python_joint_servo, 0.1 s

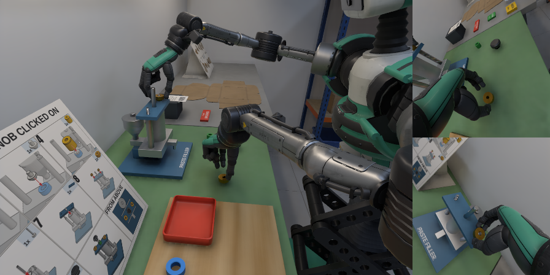R joints 108 19 -79 70 -99 69 -164, 650 11 192, 1 -1 -100, 81 59 0, 24, tips 18 26 124, 24 65 125, 5 66 125, -10 41 58, -22 40 53. L joints 110 71 -105 130 88 -45 -1, 426 130 41, -1 -1 -100, -52 85 0, 42, tips 15 -19 124, 24 -75 125, 7 -75 125, -10 -40 66, -21 -39 59. Torso joints 180. Base. Camera 358 685 422, 19 -87 -46, -98 -22 2
right.servo_j([1.882, 0.337, -1.375, 1.220, -1.736, 1.200, -2.867])
right.gripper.move(0.024)
right.move_thumb(0.018, 0.026, 0.124)
right.move_index(0.024, 0.065, 0.125)
right.move_middle(0.005, 0.066, 0.125)
right.move_ring(-0.010, 0.041, 0.058)
right.move_little(-0.022, 0.040, 0.053)
left.servo_j([1.916, 1.246, -1.837, 2.262, 1.539, -0.788, -0.009])
left.gripper.move(0.042)
left.move_thumb(0.015, -0.019, 0.124)
left.move_index(0.024, -0.075, 0.125)
left.move_middle(0.007, -0.075, 0.125)
left.move_ring(-0.010, -0.040, 0.066)
left.move_little(-0.021, -0.039, 0.059)
torso.move(0.180)
base.move(0.000, 0.000, 0.000)

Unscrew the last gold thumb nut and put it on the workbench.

right.servo_j([1.905, 0.328, -1.410, 1.247, -1.806, 1.220, -2.684])
right.gripper.move(0.027)
right.move_thumb(0.018, 0.025, 0.124)
right.move_index(0.024, 0.068, 0.125)
right.move_middle(0.005, 0.069, 0.125)
right.move_little(-0.022, 0.041, 0.052)
left.servo_j([1.916, 1.247, -1.837, 2.262, 1.540, -0.788, -0.011])
left.move_ring(-0.010, -0.040, 0.065)
